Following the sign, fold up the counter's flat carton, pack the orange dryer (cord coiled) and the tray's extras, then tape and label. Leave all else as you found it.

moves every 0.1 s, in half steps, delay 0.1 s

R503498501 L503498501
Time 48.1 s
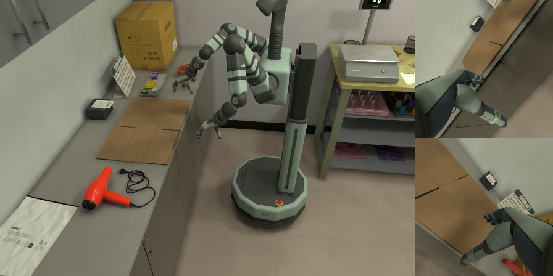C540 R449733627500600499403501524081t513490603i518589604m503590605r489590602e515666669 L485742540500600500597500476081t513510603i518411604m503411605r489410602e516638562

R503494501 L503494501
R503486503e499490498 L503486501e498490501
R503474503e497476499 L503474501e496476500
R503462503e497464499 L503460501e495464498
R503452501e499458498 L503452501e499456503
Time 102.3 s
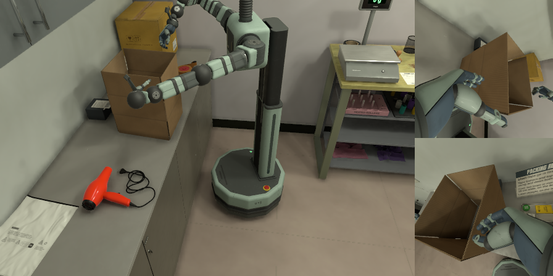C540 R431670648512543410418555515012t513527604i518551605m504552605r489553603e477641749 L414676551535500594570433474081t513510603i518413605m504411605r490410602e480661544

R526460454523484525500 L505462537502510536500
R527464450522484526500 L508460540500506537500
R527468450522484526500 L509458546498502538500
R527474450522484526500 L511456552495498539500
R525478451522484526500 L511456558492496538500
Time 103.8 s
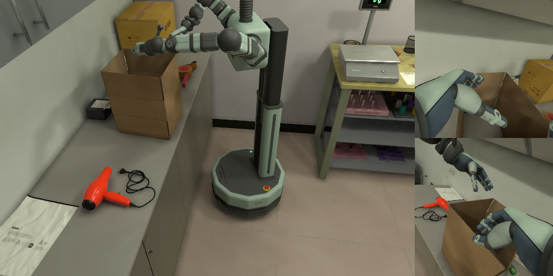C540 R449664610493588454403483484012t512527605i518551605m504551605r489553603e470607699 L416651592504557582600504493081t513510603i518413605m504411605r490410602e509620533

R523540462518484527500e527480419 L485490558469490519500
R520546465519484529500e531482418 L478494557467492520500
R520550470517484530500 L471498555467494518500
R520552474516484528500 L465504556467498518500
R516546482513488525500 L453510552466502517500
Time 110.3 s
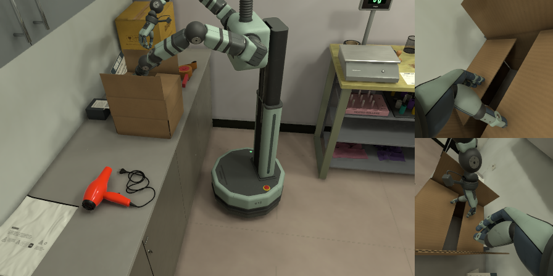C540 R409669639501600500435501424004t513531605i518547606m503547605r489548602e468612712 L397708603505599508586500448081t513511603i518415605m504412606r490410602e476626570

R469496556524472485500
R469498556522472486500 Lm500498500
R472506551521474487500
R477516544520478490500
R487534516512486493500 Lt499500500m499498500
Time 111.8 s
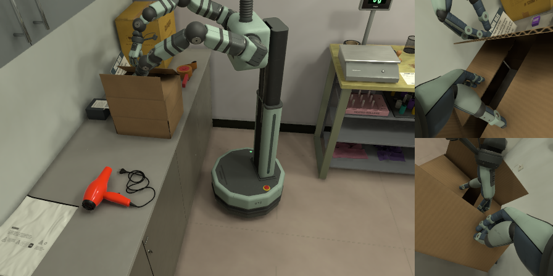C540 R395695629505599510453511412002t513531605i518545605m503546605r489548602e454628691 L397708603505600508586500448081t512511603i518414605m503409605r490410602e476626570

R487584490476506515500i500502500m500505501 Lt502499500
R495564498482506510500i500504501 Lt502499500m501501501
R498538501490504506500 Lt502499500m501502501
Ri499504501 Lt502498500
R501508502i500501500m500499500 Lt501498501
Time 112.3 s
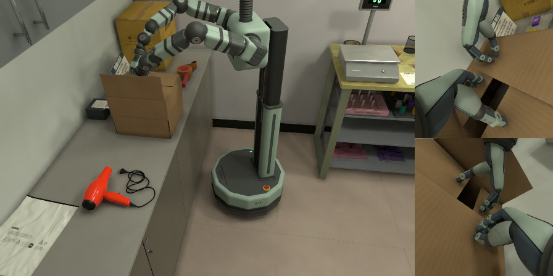C540 R392707627498600497450496414006t514530605i518548605m504550606r489548602e451637698 L397708603505600508586500448081t514510603i518414605m503409605r490410602e476626570

Rt499501500i500499500m500497500 Lt499500500m500502501
Rm500497499
Rt498502500 Lt498501500m500503501
hold
Rt498502499
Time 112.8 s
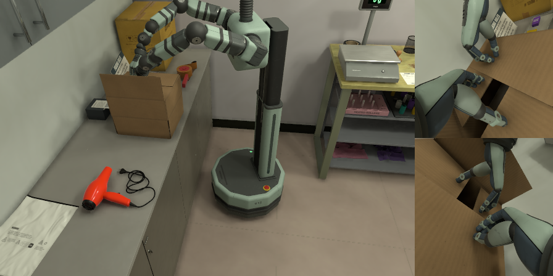C540 R393707627498600497450496414004t514531605i518547606m504548605r489548602e451637699 L397708603505599509586500448081t513510603i518414605m503410605r490410602e476626570

hold
L503484497
R501510502 L510458492500502500500
Rt497501500 L515428483498504501500
L519406479497506503500m500499500
L520396476497506503500
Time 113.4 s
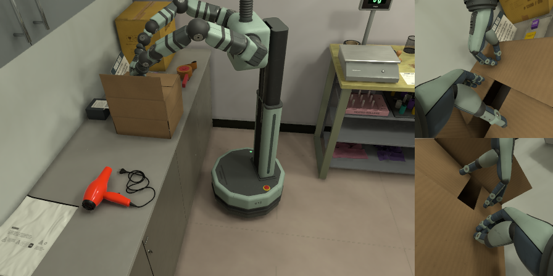C540 R392707626498600497450496414002t514532604i518547606m504547605r489548602e451637699 L399700601505600508585500447081t512510603i518414605m503412606r490410602e480621568

Rt497500500 L522396475496506502500m500499499
Rt497500500 L521400472496506502500
Rt497499500 L519406468496506502500
L518428449496508502500
Rt496499500 L515456427497514503500
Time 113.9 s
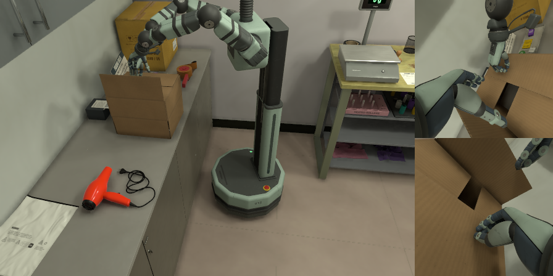C540 R393707626498600497450496414002t513533604i518547606m504547605r489548602e451637699 L405674594503600505582500443081t512510603i518413605m503411605r490410602e491608566

L512480406497518503500
Rt496498500 L510492396497518503500
R499510503 L509504398496518502500
L510514409496516502500
L508536442496512502500
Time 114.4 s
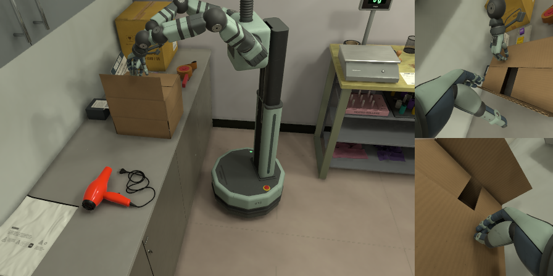C540 R393707626498600497450496414003t512532604i518547606m504547605r489548602e451637698 L408668571501600502573501432081t512510603i518413605m503411605r490410602e496610555

L506564482
L507560527500504500500
L512536560500506500500
Rt497500501 L516514580498514501500
L519514585500522500500i501496499
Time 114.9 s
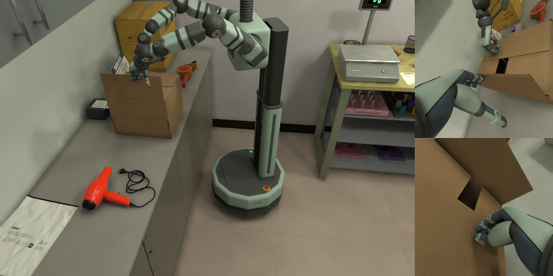C540 R393707626498600497450496414004t512531604i518547606m504547605r489548602e451637698 L410680568500600500568500426081t512510603i517414605m503411605r490410602e495612553

L522526584500530500500
Rt499506499 L526540578500532500500i503495498
Rt500509498 L530554566499532498500i504495498
Rt501511497 L532562556501532497500i504495498e475522508
Rt501512497 L536570544501530497500i505496499e475528502
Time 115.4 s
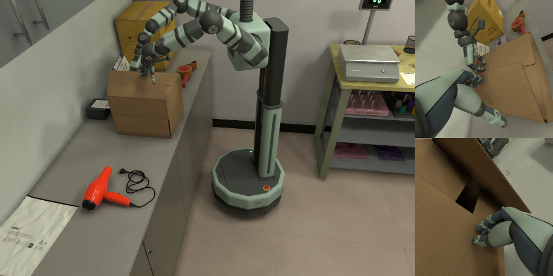C540 R393707627498600497450496414010t510525606i518547606m504547605r489548602e451637698 L416689588499600500547500412081t512510603i515411604m503411605r490410602e490613559

Rt501511497 L537576530501528497500
Rt501509497 L534570518500526500500i505499500
L527560508500520500500i501502501
L519538505499512498500i499503501m501500501
Rt501498500 L512518502i498503501
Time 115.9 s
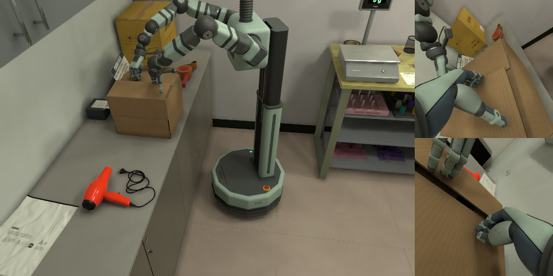C540 R392707626498600497450496414000t512536603i518545605m504547605r489548602e451637698 L423704594499600501528501404081t512510603i520408603m502410605r490410602e486617559

Rt501496502i500503501 Li498502501
Rt501496502 Lm502501501
Rt500496502i500504501
Rt501495501 L503502507500502500500
Rt501494501 L505502522
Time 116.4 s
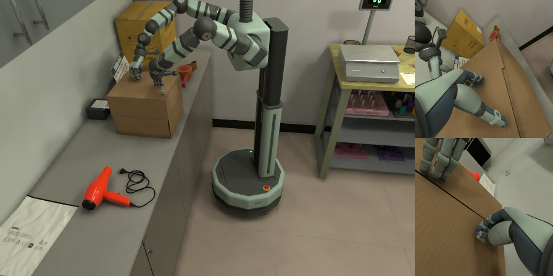C540 R392707626497600496450496414000t512536604i518546605m504547605r489548602e451637699 L424706595500600501527501404081t512510603i518411604m503409605r490410602e486618559

Rt501493501i500503500 L507502538500502500500m501501500
Rt501493502i500503501 L510502550503502501500
Rt501493502 L510504550
R505510502501500497500t502501500i500499500m500499500 L510508544504500500500t502496502m499500500
R505510502t502500500i500499499m500501500 L506510530504500500500t503493503
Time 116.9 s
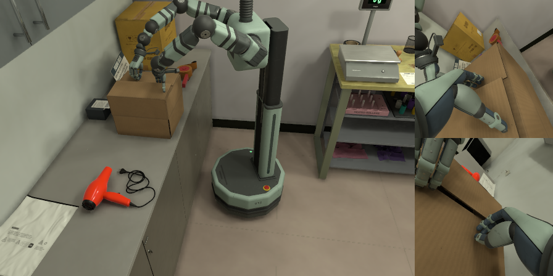C540 R392707627497600497450496414005t511530604i518549606m504547605r489548602e451637699 L426706604499600502525502403081t510516601i518411604m504411606r490410602e485617563

Rt503501500i500498499m500500501 L504512516506500500500t504491504
Ri500499500m500500501 L502512506504500500500t504489505
Rt504502500m500499500 Lt505488505m500498500
Rm500500499 Lt505487505
Rt505503500 Lt504487504m500498500
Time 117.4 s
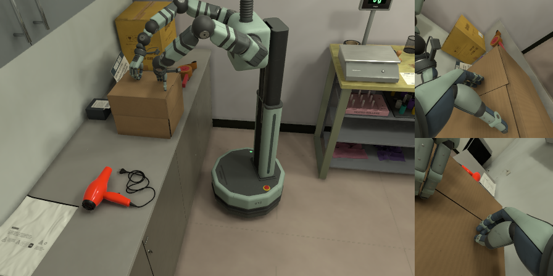C540 R392707627498600497450497414005t510529604i517547605m504547606r489548602e451637698 L427707607498600505525505403081t511515601i518411604m504411605r490410602e484618563

Lt504487504
Rt505503500 Lt504487504 B500499501
Rt505504500 L500510500t504487504m499499500 B500497503
R503510501500502500500 L500508500501502497500 B500493506
R502510504500504500500 L500508500502504499500t506487504 B500490510
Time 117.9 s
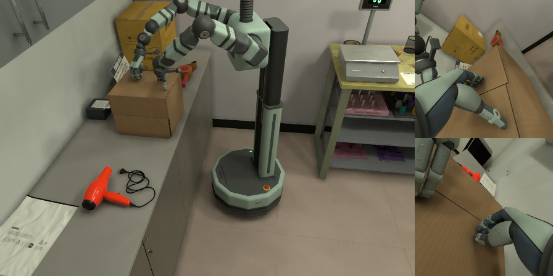C540 R392707627498600497450497413004t512530605i517547605m504547605r489548602e451637698 L427707607498600505525505403081t512512602i518411604m504409605r490410602e484618563

R503510507499506498500 L498510501502506499500t505488503m499501500 B500488512
R503510507497506499500 L498510501502506499500t505489503m500501500 B500487514
R502510506498506501500 L497510499502506499500 B500485515
R503510503500508500500t501502499 L499510498504504498500t504488503m501501500 B500485515
R503510503t500502499 L499510498504504498500t503487503 B499485515
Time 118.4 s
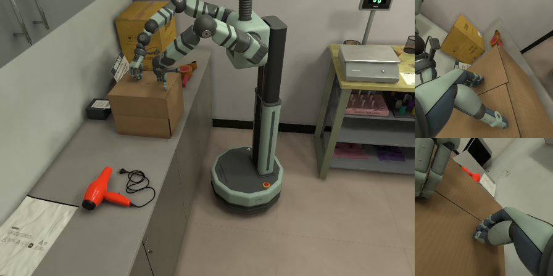C540 R392707627498600497450496413002t515532605i517547605m504548605r489548602e448637701 L426707607498600504524504403081t514512602i518411604m503409605r490410602e485619567

R503510503500506500500 L499510498504506498500 B499487513
R503510503500506500500t500502499 L499510498 B500488512
Rt500501499 L500510500503504501500t503486504m500501501 B500491509
R501510502t500501500 L500510500t503486504 B500494507
R501510502500502500500t499501500 Lt502485504m500501501 B500497504
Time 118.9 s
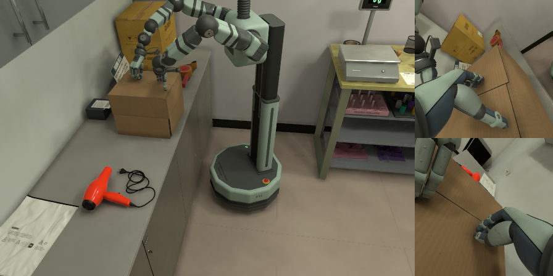C540 R393707627498600497450496413003t514532604i517547605m504548605r489548602e444636704 L427707608498600504524504403081t514513602i518411604m504410605r490410602e487620571

L502510499
Lm500502500
hold
L500510500504500498500
hold
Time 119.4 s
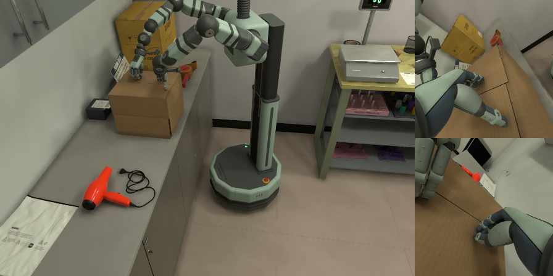C540 R393707627498600497450496413004t513531605i517547605m504548605r489548602e444636704 L427707607498600503525504403081t513511603i518411604m504410605r490410602e488620571

Rt499503499
Lt501487503
Lm500499500
hold
Lt501487503
R498494501t500500499i500503500m500502500r500502500 L498500501500500500500
R499472503t500496499i500506500m500506500r500506500 Lt500488503
R501450513496502500500t500491500i500509500m500509500r500509500
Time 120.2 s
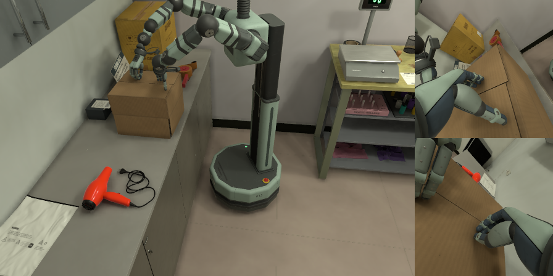C540 R393706626498600497450497413004t513532604i517548605m504548605r489549602e444636704 L426707607499600502524503403081t514506605i518411604m504410605r490410602e488620572

R505452548485506495500t500487501i500511500m500511500r500511500 Lt499494501m499501500
R507470584476512490500t500487501i500512500m500511500r500511500 Lt498495501
R507494605469518489500t500487500i500512500m500511500r500512500 Lt498497500
R510512611468520490500t500490500i500509500m500509500r500510500 Lt499499500
R518532610468522492500 Lt499499500m500502501
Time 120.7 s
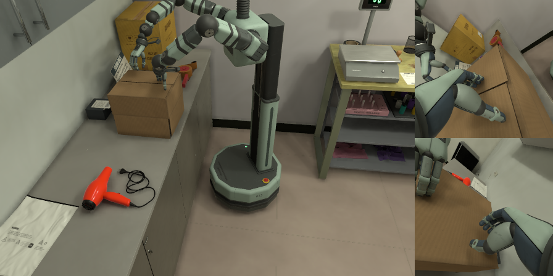C540 R393699643503598479441485421037t512515604i518565605m503564605r489565602e447634723 L426707607498600503524504403081t513505605i518411604m503410605r490410602e488620571

R525546600471524493500e541568613 Lt499500500
R533560588474526496500i500501500 Lt499500500
R539570581480526498500 Lt499500500
R545578572485526500500 Lt499500500
R549584564487526501500 L503506497t499500500m500499500
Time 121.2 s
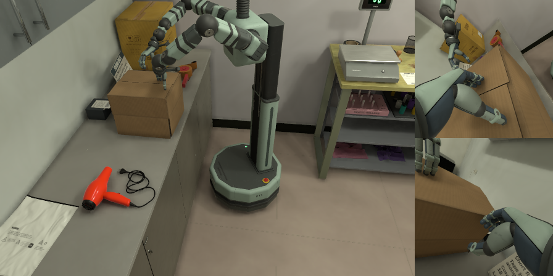C540 R400713667500590457425472441046t512510604i518568605m503568605r489569602e459650752 L426707608498600504524504403081t513508604i518411604m503412606r490410602e488620571

R552586556492524501500 Lt499501499m501498500
R556586555498524501500 Lt499501499
R559582553503522501500 Lm501498499
R562578554506522500500 Lm501498499
R563572558510522498500
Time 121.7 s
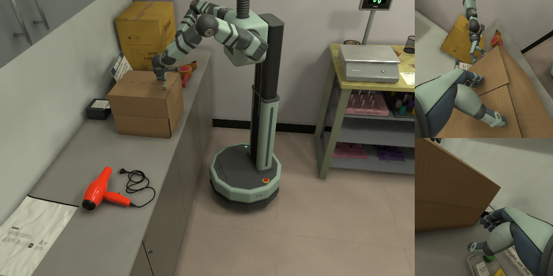C540 R414735682489589455414469459046t512510604i518568605m503568605r489569602e471662764 L426707608498600504524504403081t512510603i518411604m503411605r490410602e488620571

R566564563514520496500 Lm500498500
R566556570519520494500 Lt500498500
R566546574522518491500
R564534579525516487500 Lt500497501
R562522585527516487500 Lt501496501
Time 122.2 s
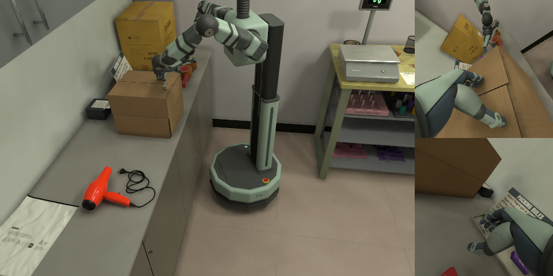C540 R430750701487595472406479472046t512510604i518568605m503568605r489569602e483666771 L426707607498600503524504403081t512510603i518411604m503410605r490410602e488620571

R558512591529514486500 Lt501495501m500500501
R552504589528512484500e589494521 Lt501494501
R544498579526510485500
R535496561521506487500 Lt501497501
R518496532512504493500 Lt501498500
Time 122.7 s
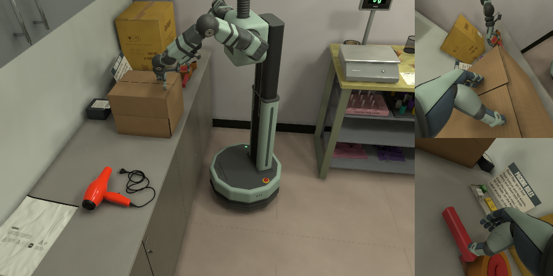C540 R444752725499600498402499480046t512510604i518568605m503568605r489569602e508664777 L426707608498600503524504403081t513508603i518411604m503409605r490410602e488620571

R508498510 Lt501499500m500502500
hold
Lm500502500
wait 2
R500498496 Lm500502501
R500498494 Lm499503501
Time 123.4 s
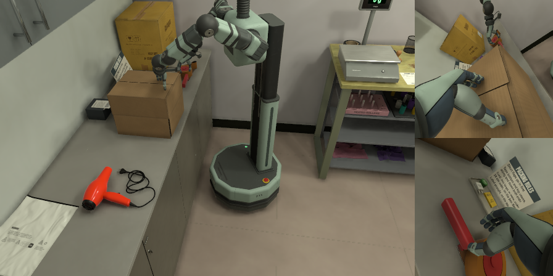C540 R445752727500600500402500481046t512510604i518568605m503568605r489569602e509664777 L426707608498600503524504403081t513509603i518411604m504409605r490410602e488620571

hold
hold
hold
hold
R502500499 Lm500503501
hold
Lm500504501
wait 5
Lm499504500
hold
hold
hold
Lm500503501
hold
hold
hold
hold
Lm500502501
hold
Lt501498500
hold
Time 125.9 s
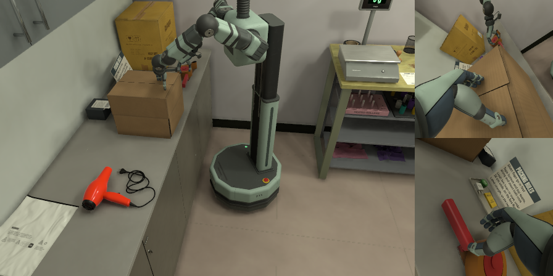C540 R445752726500600500402500481046t512510604i518568605m503568605r489569602e509664777 L426707608498600504524504403081t513509602i518411604m503411606r490410602e488620571

Lm501502500
hold
hold
hold
Lm500502501
hold
Lm500501501
hold
Lm500501500
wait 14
Lm500501500
hold
Lm501500500
hold
Lm500500501
hold
hold
R504520498 Lt500498500
R504540498
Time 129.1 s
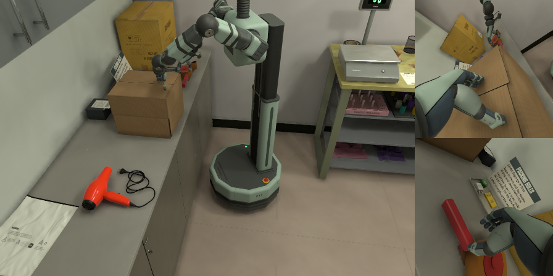C540 R445752726500600500402500481046t512510604i518568605m503568605r489569602e509664777 L426707608498600503524504403081t513508602i518411604m503410606r490410602e488620571

R503550501
R503546501
R503540501
R503534501 Lm500500499
R503530501
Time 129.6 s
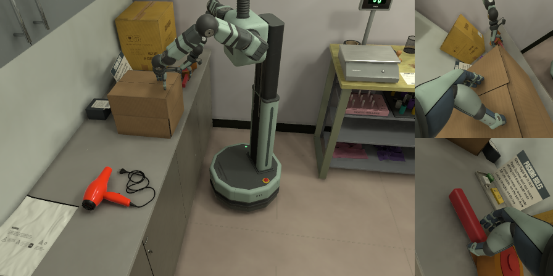C540 R445765727500600500402500481046t512510604i518568605m503568605r489569602e495666775 L426707608498600503524504403081t513508602i518411604m503410605r490410602e488620571

R502528499
R502524499 Lm500501500
R502518499
Lm500501501
R504504498
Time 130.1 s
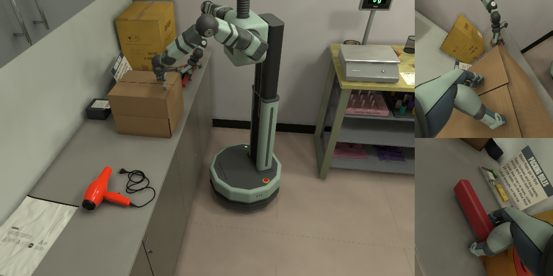C540 R445770727500600500402500481046t512510604i518568605m503568605r489568602e488667773 L426707608498600503524504403081t513508602i518411604m503410604r490410602e488620571

hold
Rr501501501
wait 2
R504492498t500504500i500496500m500497500r501497500
R504484498t500505500i500495500m500495500r500495500 Lm501501501
R502484499t500505500i500495500r500495500
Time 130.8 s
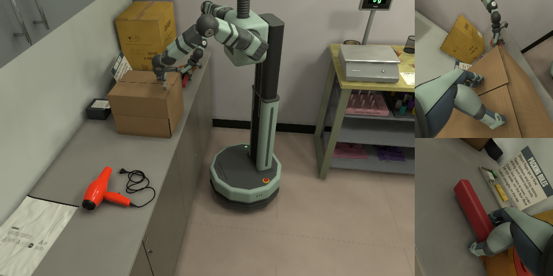C540 R445769727500600500402500481043t513512604i518566605m503567605r490567602e490666773 L426707608498600503524504403081t513508602i518411604m503410605r490410602e488620571

Rt500504500i500495500m500496500r500495500
Rt500504500i500495500m500496500r500495500
Rt500504500i500495500m500496500r500495500
Rt500504500i500495500m500496500r500495500 Lm500501500
Rt500504500i500495500m500496500r500495500
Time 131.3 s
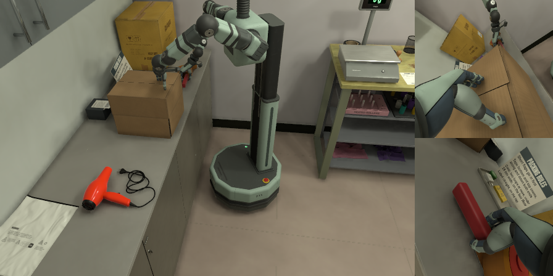C540 R445768726500600500402500481030t513517605i517559605m504561605r490560602e491666774 L426707608498600503524504403081t513508602i518411604m504410606r490410602e488620571

Rt500504500i500495500m500496500r500495500
Rt500504500i500495500m500496500r500495500
Rt499500500i500500499m500496501r500495500
Rm500496501r500495500
Ri500500499m500495500r500495500
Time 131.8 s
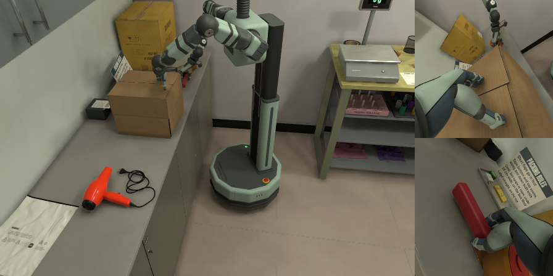C540 R445768727500600500402500481023t513520605i518556606m504555605r490553602e491666774 L426707608498600503524504403081t513508602i518411604m503410605r490410602e488620571

Ri500501500m500494499r500495500
Rm500494500r500495500
Rt501512497i500496499m500497498r500501500
Rt504533487i499484495m500493496
Rt507547473i499475489m501488492
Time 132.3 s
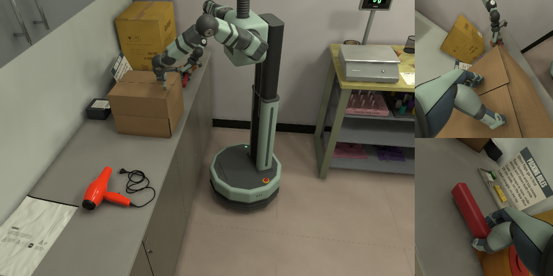C540 R445768727500600500402500481021t512520605i518556605m503550606r489546602e491666774 L426707608498600503524504403081t513508602i518411604m503410605r490410602e488620571

Rt507547469i499473487m501484491
Ri499471486m501482491r500499500
hold
R500498500m500481490
Rt505544470i498470485r501492496
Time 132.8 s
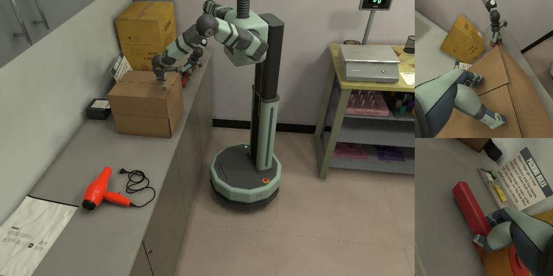C540 R445768727500600500402500481015t515526604i518556605m501551605r489549602e491666774 L426707608498600503524504403081t513508602i518411604m503410605r490410602e488620571

hold
hold
Rr501495498
hold
hold
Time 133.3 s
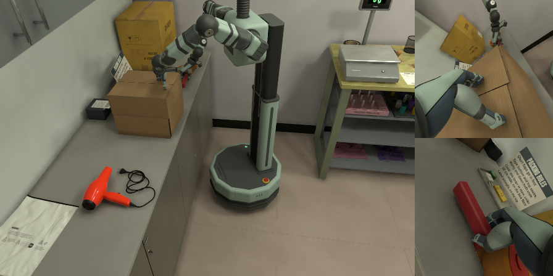C540 R445768727500600500402500481015t515525604i518555605m502550605r490547601e491666774 L426707608498600503524504403081t513508602i518411604m503410605r490410602e488620571

hold
Rt503545469
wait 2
R500488496495502504500
R499472492489502509500e541502509
R499456483480502515500t502545470e563504515
R498442475472504521500
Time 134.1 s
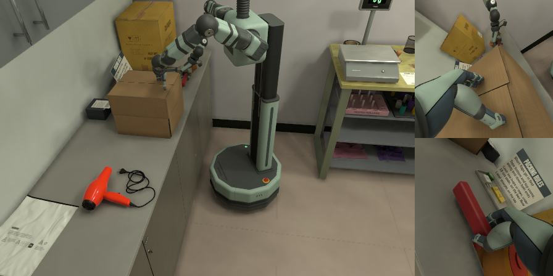C540 R445766726498600496402497482015t515525604i518555605m502550605r490547602e495666775 L426707608498600503524504403081t513508602i518411604m504410605r490410602e488620571

R499434468469504524500
R499434461469504524500 Lm500501500
R500438454469504524500
R501440452469504524500
R505444455469506524500
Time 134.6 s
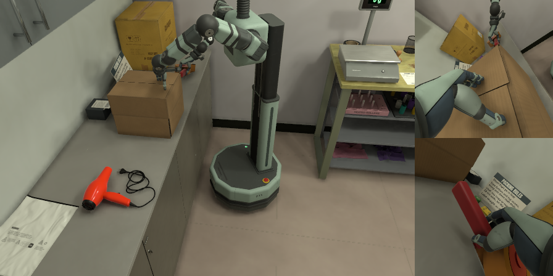C540 R444751717479593470404475489015t514525604i518555605m502551605r490548602e509667777 L426707608498600503524504403081t513508602i518411604m503410605r490410602e488620571

R509446459469506524500
R512450467469504524500
R516452476469504524500
R520456491469504524500t503545470i498471485m502481489 Lm500501501
R525460507469504524500
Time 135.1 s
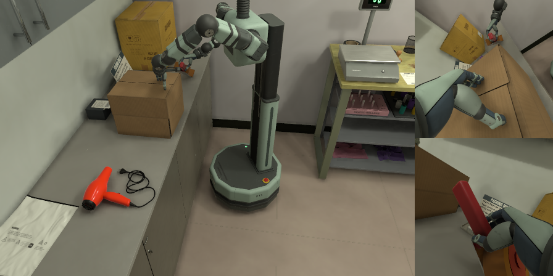C540 R445737707459575447411454504015t514525604i518555605m502551605r490548602e513672777 L426707608498600503524504403081t513508602i518411604m503410605r490410602e488620571

R528466521471504523500
R530470531471504523500
R532474541469506524500t502545470m500482490r500494497
R535478546469506524500
R536482550469504524500
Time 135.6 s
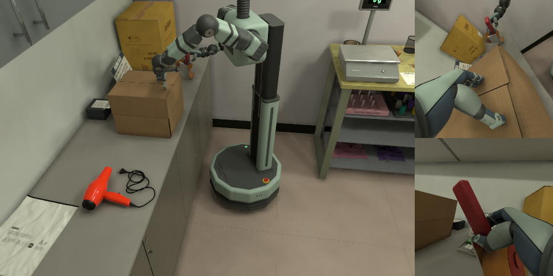C540 R451728713444548432423441522016t514525604i518555605m504551606r490548602e528676775 L426707608498600504524504403081t513508602i518411604m503410605r490410602e488620571

R537486552469504524500m503480489
R539490551469504524500
R539496551470504521500
R531492543473502518500
R514480533477496512500
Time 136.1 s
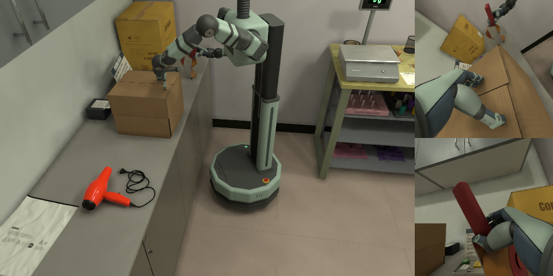C540 R460724726435514426437436543015t513525604i518555605m502551605r489548602e544685767 L426707608498600504524504403081t513508602i518411604m503410605r490410602e488620571

R485454517484488503500
R455426502491480493500e460440543
R437412483496474486500e436414555 Lm500501500
R430410473498474486500e428410550
R431412466498476486500e431422533
